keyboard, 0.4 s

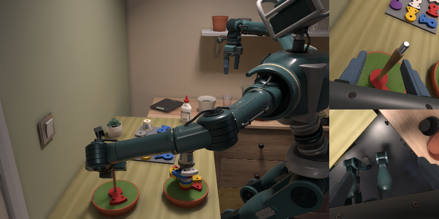R 328 351 1380, 0 100 0, 59 0 81, 110. L -172 512 772, -1 65 76, 100 0 2, 59. Base. Camera 649, 0 38 93, 100 1 0

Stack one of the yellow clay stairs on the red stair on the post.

L> d22 r58 w66 k2 q6 z33
